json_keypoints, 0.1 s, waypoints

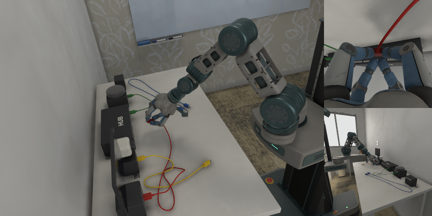R 558 -278 82, 61 -38 -69, 79 35 51, 15, tips 0 -22 156, 23 0 156, 0 12 158, -13 0 158. Base. Camera 705 646 778, -18 -80 -57, -94 31 -13
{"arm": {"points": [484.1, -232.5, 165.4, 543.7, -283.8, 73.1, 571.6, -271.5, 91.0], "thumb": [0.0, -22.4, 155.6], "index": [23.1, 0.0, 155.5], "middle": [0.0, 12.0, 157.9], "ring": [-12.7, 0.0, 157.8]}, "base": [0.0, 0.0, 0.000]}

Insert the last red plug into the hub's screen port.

{"arm": {"points": [487.8, -242.7, 181.3, 561.3, -278.6, 92.9, 575.5, -268.8, 103.1], "thumb": [0.0, 4.7, 139.8], "index": [-21.1, 0.0, 121.4], "middle": [0.0, 11.6, 157.7], "ring": [-11.8, 0.0, 157.9]}, "base": [0.4, 0.0, -0.001]}
